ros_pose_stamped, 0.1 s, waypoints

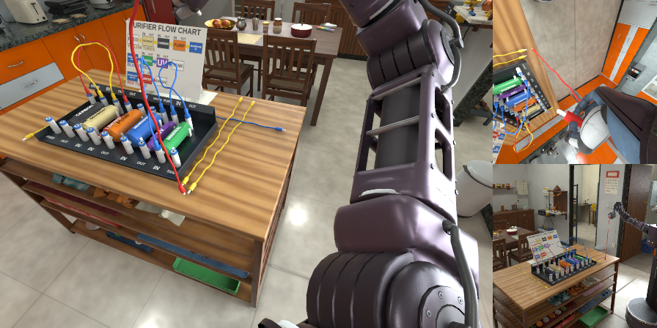R 518 -271 539, 94 -7 -35, -14 83 -54, 2, tips 14 28 90, 16 48 92, 5 38 53, -8 36 47, -18 35 42. Base. Head -41 46. Camera 112 -56 616, 53 -45 -72, -65 -76 0
pose: {position: {x: 0.5177, y: -0.2710, z: 0.5386}, orientation: {x: -0.220, y: 0.790, z: -0.193, w: 0.538}}
gripper: {position: 0.0022}
thumb: {thumb_x: 0.0141, thumb_y: 0.0282, thumb_z: 0.0897}
index: {index_x: 0.0157, index_y: 0.0485, index_z: 0.0917}
middle: {middle_x: 0.0054, middle_y: 0.0375, middle_z: 0.0532}
ring: {ring_x: -0.0084, ring_y: 0.0357, ring_z: 0.0472}
little: {little_x: -0.0183, little_y: 0.0351, little_z: 0.0425}
base: {forward: 0.0000, left: 0.0000, turn_left: 0.000}
head: {pan: -0.712, tilt: 0.798}

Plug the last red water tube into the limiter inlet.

pose: {position: {x: 0.5191, y: -0.2717, z: 0.5461}, orientation: {x: -0.218, y: 0.791, z: -0.190, w: 0.539}}
gripper: {position: 0.0000}
thumb: {thumb_x: 0.0173, thumb_y: 0.0469, thumb_z: 0.0780}
index: {index_x: 0.0194, index_y: 0.0293, index_z: 0.0782}
middle: {middle_x: 0.0054, middle_y: 0.0376, middle_z: 0.0531}
ring: {ring_x: -0.0088, ring_y: 0.0342, ring_z: 0.0480}
little: {little_x: -0.0178, little_y: 0.0342, little_z: 0.0432}
base: {forward: -0.0003, left: -0.0004, turn_left: 0.000}
head: {pan: -0.708, tilt: 0.798}
